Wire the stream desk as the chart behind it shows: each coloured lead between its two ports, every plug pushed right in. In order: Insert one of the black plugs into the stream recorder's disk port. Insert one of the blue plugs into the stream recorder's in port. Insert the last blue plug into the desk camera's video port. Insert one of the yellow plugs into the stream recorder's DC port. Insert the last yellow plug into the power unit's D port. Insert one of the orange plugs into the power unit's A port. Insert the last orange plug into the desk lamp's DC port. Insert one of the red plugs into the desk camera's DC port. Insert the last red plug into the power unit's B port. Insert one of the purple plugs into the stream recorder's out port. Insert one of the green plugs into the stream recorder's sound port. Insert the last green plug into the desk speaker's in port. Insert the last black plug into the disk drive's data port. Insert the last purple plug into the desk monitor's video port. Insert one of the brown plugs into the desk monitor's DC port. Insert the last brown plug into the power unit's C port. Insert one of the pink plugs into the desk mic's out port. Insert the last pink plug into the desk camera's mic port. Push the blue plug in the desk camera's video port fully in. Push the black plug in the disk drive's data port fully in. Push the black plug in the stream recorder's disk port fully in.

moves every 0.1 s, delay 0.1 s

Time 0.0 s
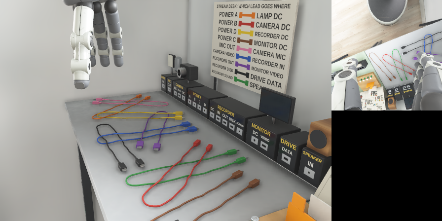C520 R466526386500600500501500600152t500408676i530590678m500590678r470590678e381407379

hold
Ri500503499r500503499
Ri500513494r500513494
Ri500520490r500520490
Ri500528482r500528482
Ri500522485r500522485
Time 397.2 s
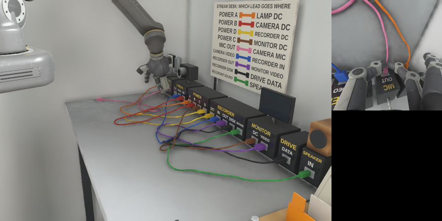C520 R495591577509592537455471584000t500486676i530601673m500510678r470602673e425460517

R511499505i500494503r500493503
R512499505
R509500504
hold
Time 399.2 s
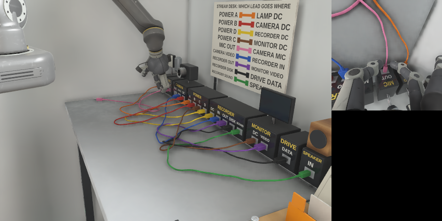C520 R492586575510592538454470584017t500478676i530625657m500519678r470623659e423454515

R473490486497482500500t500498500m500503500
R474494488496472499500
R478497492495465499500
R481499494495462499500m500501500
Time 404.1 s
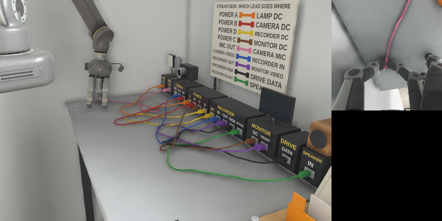C520 R425595560490599500511501401005t500483673i530605671m500511673r470609670e399446514

Rt500500501m500501501
R500499500i500500499m500500501r500507495
R500499499t500500501m500502502
Rt500499501i500502499r500506495
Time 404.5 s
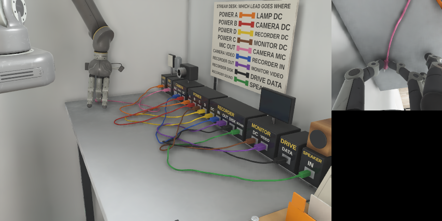C520 R425595560490599500511501401009t500481674i530605671m500513676r470609670e399446514

Ri500505497m500502501r500507495
Ri500508496r500509494
R500500500t500497501i500508495m500505501r500509493
Ri500507496r500505496
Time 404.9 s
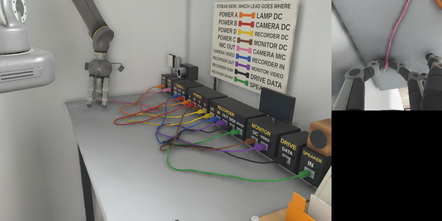C520 R425595560490599500511501401012t500480675i530611668m500515677r470614666e399446514

R500499500t500496501i500506495m500505501r500505496
R500498499t500495500i500509493m500506500r500509492
R500498499t500495500i500509493m500506500
Rt500496500r500505496
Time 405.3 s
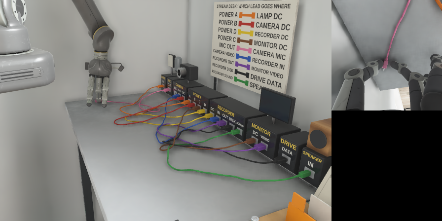C520 R425595560490599500511501401022t500476676i530620661m500522678r470619662e399446513

Rr500505496
Ri500501499r500505496
hold
hold
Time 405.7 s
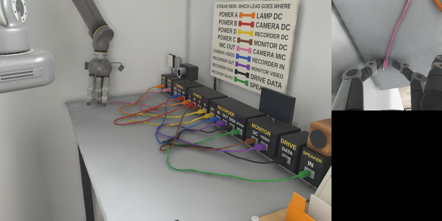C520 R425595560490599500511501401028t500473676i530623658m500525678r470624658e399446513

R501502500499499500500t500501500
R502504501498498500500t500504499i500501499m500496499r500498501
R502504501t500504500i500502498m500498501r500499500
R501504500t500504500m500496500r500501500
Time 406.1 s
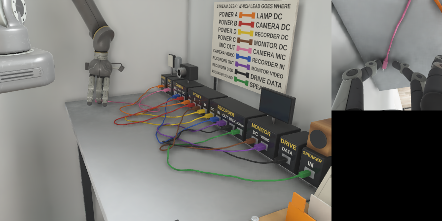C520 R426595560490599498513499401027t500474676i530623659m500525678r470624657e399447514

Ri500502498m500497501
Rt500503499i500501499m500495498r500500501
Rt500508498i500498502m500489496r500495504
Rt500513496i500495504m500483493r500493506
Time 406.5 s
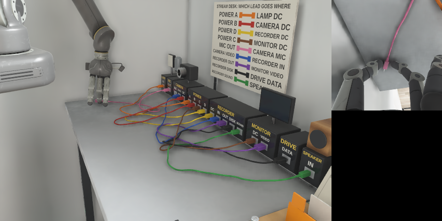C520 R426596561490599499513500401019t500477675i530622660m500519677r470625657e399447514

Rt500513496i500492506m500484494r500493506
R500503499t500510497i500491507m500488496r500492506
Rt500510497i500494504m500488496r500492506
Ri500498502r500492506
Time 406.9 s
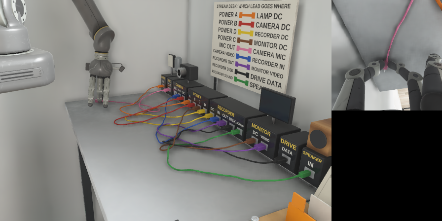C520 R426596561490599498513500401006t500483674i530610669m500512675r470616664e399447514

Rm500487495r500492505
Rt500510497i500501499r500492505
Ri500499500m500486495r500492505
Ri500497502r500492505
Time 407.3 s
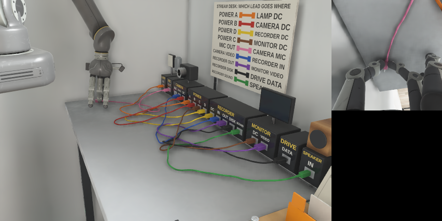C520 R426596561490599498513499401006t500483674i530608670m500512675r470607670e399447514

Rt500511496i500495503r500493504
Ri500495503m500486494r500496502
Ri500497501
R500502499i500498501r500498500
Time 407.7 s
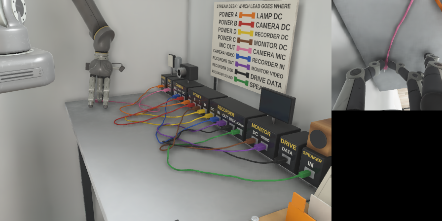C520 R426596561490599498513499401005t500483675i530604673m500512675r470599675e399447514

R500499499i500498501
R500494499t500509497i500496502m500489496r500498501
R500488499t500508497i500498501
R500482499500501500500m500489496r500501500
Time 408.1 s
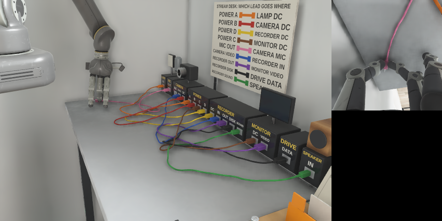C520 R426595560490599498513499401005t500484675i530601674m500512676r470597675e399446514

R503478500500503500500
R512477500500514500500t500506498i500500499m500493498r500502498
R500501500500500500500t500498502i500525482m500505504r500527481
Rt500500502m500503504
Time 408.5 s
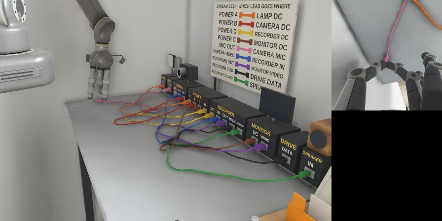C520 R429585560490599499502500400000t500488673i530600674m500507674r470598675e398442511

Rm500502503
Rt500502501m500498501
Rt500503501m500496501r500503498
Rt500498500m500503500r500501500
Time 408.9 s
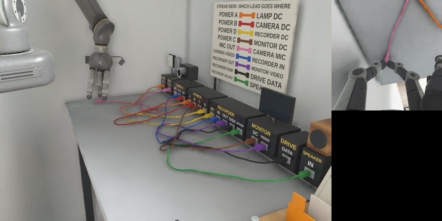C520 R426588560490599498510499401000t500487675i530624657m500510678r470623657e398442511

R498503499501496497500t500490500m500511500
R498505495501492492500
R498504495501494493500m500509500
R498502499501497497500
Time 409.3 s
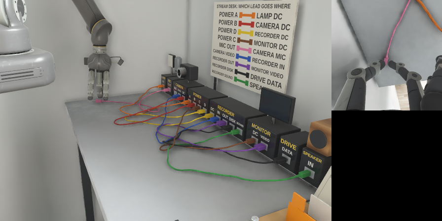C520 R426590559497600499518499402014t500480676i530625657m500518678r470625657e393442511

Rt500498500
hold
hold
hold
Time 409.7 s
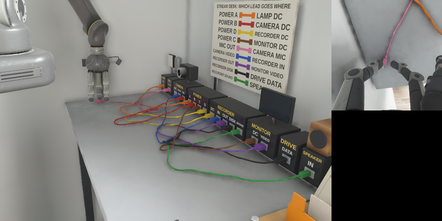C520 R426590559498600499519500402020t500478676i530625657m500520678r470624657e393442511

R500504501499502500500
R500509502499503500500
R500513502
R500513501500501500500
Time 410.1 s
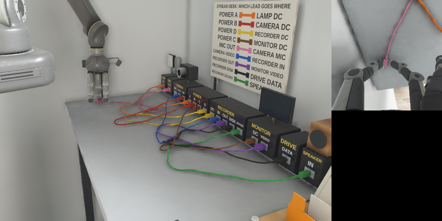C520 R426592560498600498517499401020t500478676i530625657m500520678r470624657e392444512

R500509500
R500505500
R500504499
hold
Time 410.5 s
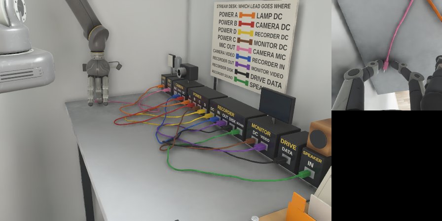C520 R426596560498600499516499401019t500478675i530625657m500520678r470624657e393447514

Rt500503501m500495500
hold
Rt500504501m500495500
Rt500504500m500495500
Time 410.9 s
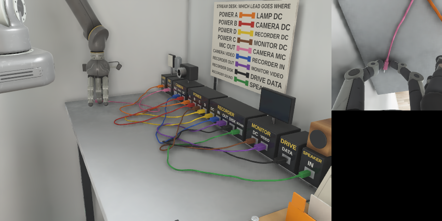C520 R426596560498600499516500401014t500480676i530625657m500517678r470624657e393446514

Rt500505500m500495500
Rt500505500m500495500
Rt500502499i500500501m500496498
Rt500507497i500496504m500489495r500497503
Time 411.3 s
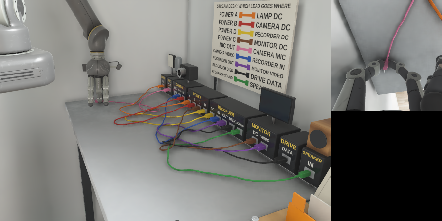C520 R426595560498600500516500401009t500482676i530625657m500514679r470624657e393446514

Rt500512495i500493506m500482491r500493506
R500503498t500514494i500493506m500481491r500493506
R500501498t500513495i500492506r500492506
R500497498i500492506r500492506
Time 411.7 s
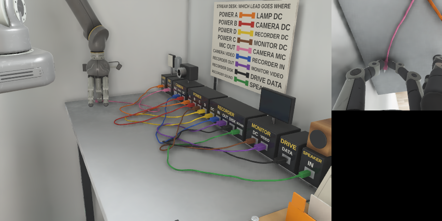C520 R426596560498600499516500401006t500482675i530619662m500512677r470619662e393446514

R499491499i500492506r500492506
R500484500i500492505r500492505
R501479500500501500500i500492505r500492505
R508478499500509500500i500492505r500494504
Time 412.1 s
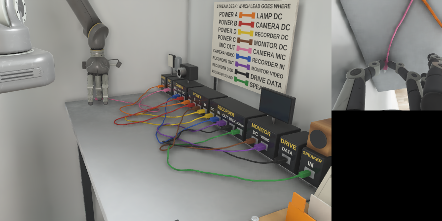C520 R426592560498600499516499401006t500483675i530610668m500512677r470610668e392444512

R518478499500521501500i500492505r500493504
R526482499499529502500i500492504
R530487500500534502500r500497501
R531490500500536501500r500497501
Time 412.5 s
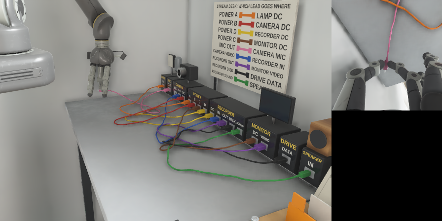C520 R434582560496600500480499402006t500483675i530599674m500512677r470601674e394440509

R531491499500536501500i500496502r500497501
R531492499501535501500r500496502
R531493499502536501500i500497501r500495502
R531494499502536501500
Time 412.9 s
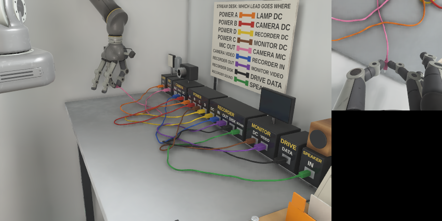C520 R447578560495600503436499423006t500483675i530596676m500512677r470598675e397441510

R531495499502536501500
R532497499502536500500
R531500499502535500500
R531504499502536500500
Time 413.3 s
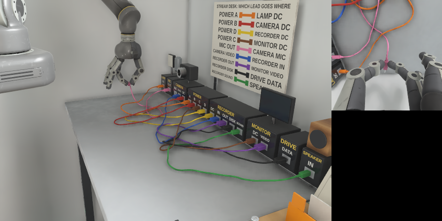C520 R463576559498600509403500477006t500483675i530594676m500512677r470594676e402443512

R532507499502536500500
R531509499502536499500
R531509499501536499500
R531509499502536499500
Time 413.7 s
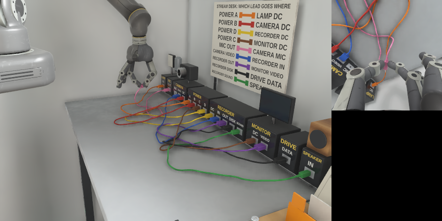C520 R475579559503599511403500526006t500483675i530594676m500512677r470594676e405448515

R532509500502536498500
R530510501501533498500
R529512503501528498500
R526513504501520499500
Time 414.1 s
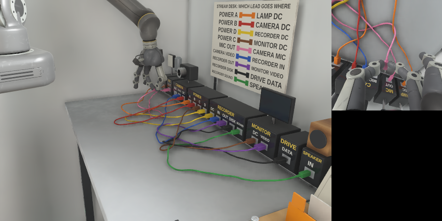C520 R491584559511599509435500576006t500483675i530594676m500512677r470594676e410461521

R521513504501510499500
R514511504501504499500
R508507503
R504503502
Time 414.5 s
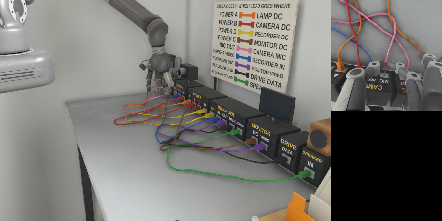C520 R499589561513599508448500585006t500483675i530594676m500512677r470594676e414467523

hold
R500500500
hold
hold
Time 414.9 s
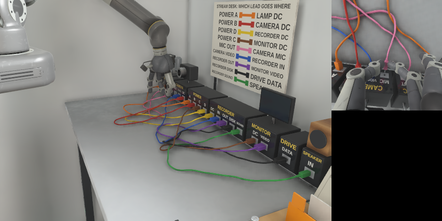C520 R500590561513599508448500585006t500483675i530594676m500512677r470594676e415468523

R502500502498502499500
R504500505497504498500
R504500506497504498500
R505500504497503499500
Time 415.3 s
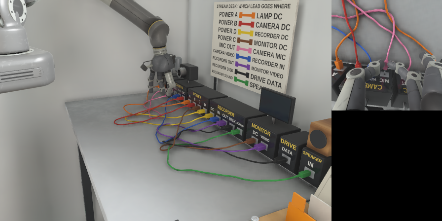C520 R501590563515599505451503587006t500483675i530594676m500512677r470594676e414471524

R507499503
R507500503
R505500503
R505499503
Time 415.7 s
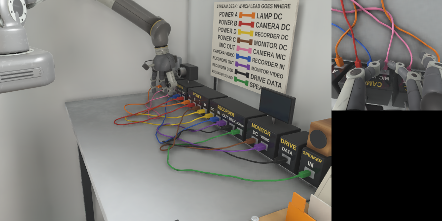C520 R503590564515599502453505588006t500483675i530594676m500512677r470594676e415473525

hold
R505500502
hold
hold
R502500501t500517492m500477489
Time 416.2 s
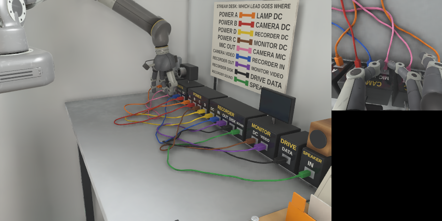C520 R503590564515599502452506588006t500483675i530594676m500512677r470594676e415474525

R501500500t500514494m500481492
R501500500t500505499m500494498
Rt500499500m500501500
Rt500497500m500502500
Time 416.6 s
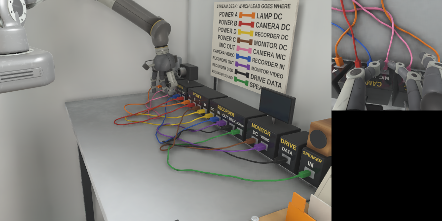C520 R503590564516599502453505588007t500482675i530594676m500513677r470594676e415473525

Rt500497500m500502500
hold
R500500500501500499500
R496501499503501495500
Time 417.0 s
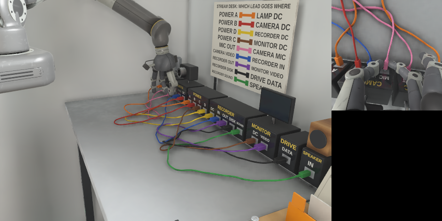C520 R503590564516599503452505588012t500480676i530594676m500515678r470594676e415473525

R492502497505502491500t500501500
R490502496505503489500
R491502496505503489500
R495502497503501493500
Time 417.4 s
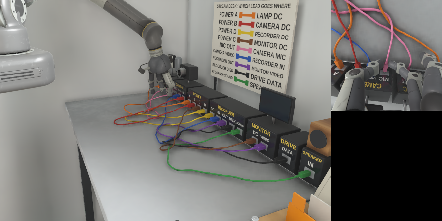C520 R500591563529595509456505590012t500480676i530594676m500515678r470594676e403470525

Ri500506497m500502500r500505497
Ri500518491m500503500r500516491
Rt500503500i500530481m500497500r500530481
Rt500504500
